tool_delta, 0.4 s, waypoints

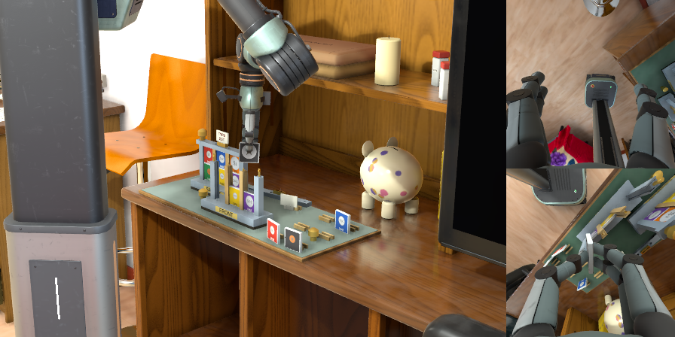R -10 533 1953, -4 100 -3, 4 4 100, 0, tips 0 -10 144, 12 8 146, -12 7 146. L -498 457 2286, 0 100 0, 100 0 -7, 126, tips 0 75 145, 12 -74 147, -12 -74 147. Base. Camera 741, 0 29 96, 100 0 0

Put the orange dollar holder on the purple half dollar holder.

R500499500500500397499t500527484i500478488m500478488 L500500500 B500500500
